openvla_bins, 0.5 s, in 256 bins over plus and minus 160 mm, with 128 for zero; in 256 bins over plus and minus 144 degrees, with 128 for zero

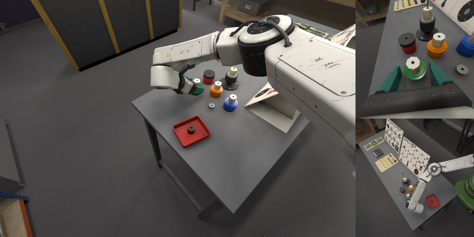R 81 -153 734, 62 -5 78, 63 63 -46, 72. Base. Head -36 54. Camera 546, 0 -59 -81

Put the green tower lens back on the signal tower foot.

131 133 139 128 128 128 129 128 128 128 128 128
